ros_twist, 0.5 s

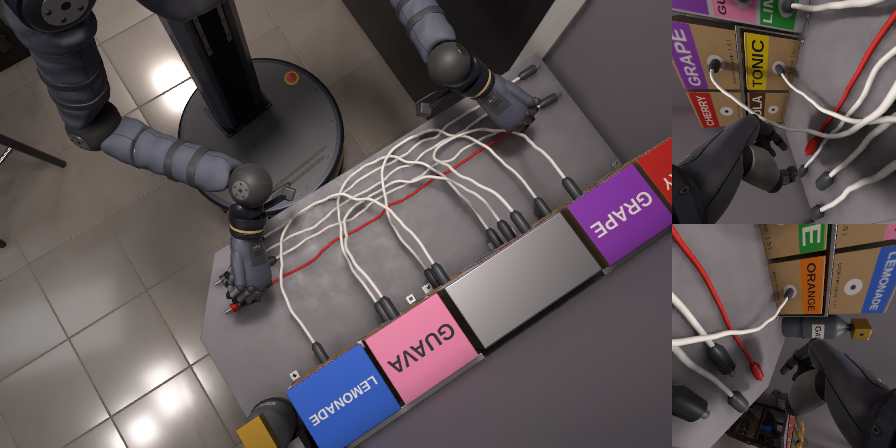R 455 -317 66, -5 -71 -71, 99 -12 5, 14, tips 15 26 124, 15 68 125, 6 43 74, -10 41 66, -22 39 60. L 538 332 69, 12 69 -71, -99 12 -5, 15, tips 15 -26 124, 15 -68 125, 6 -43 74, -10 -40 66, -21 -39 59. Camera 637 -229 1117, -15 13 -98, 64 76 0

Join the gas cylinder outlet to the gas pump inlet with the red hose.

right_twist: {linear: {x: 0.008, y: -0.002, z: -0.030}, angular: {x: 0.00, y: 0.00, z: -0.01}}
right_gripper: {position: 0.014}
right_thumb: {thumb_x: 0.000, thumb_y: 0.000, thumb_z: 0.000}
right_index: {index_x: 0.000, index_y: 0.000, index_z: 0.000}
right_middle: {middle_x: 0.000, middle_y: 0.000, middle_z: 0.000}
right_ring: {ring_x: 0.000, ring_y: 0.000, ring_z: 0.000}
right_little: {little_x: 0.000, little_y: 0.000, little_z: 0.000}
left_twist: {linear: {x: 0.010, y: -0.001, z: -0.032}, angular: {x: 0.00, y: 0.00, z: 0.00}}
left_gripper: {position: 0.015}
left_thumb: {thumb_x: 0.000, thumb_y: 0.000, thumb_z: 0.000}
left_index: {index_x: 0.000, index_y: 0.000, index_z: 0.000}
left_middle: {middle_x: 0.000, middle_y: 0.000, middle_z: 0.000}
left_ring: {ring_x: 0.000, ring_y: 0.000, ring_z: 0.000}
left_little: {little_x: 0.000, little_y: 0.000, little_z: 0.000}
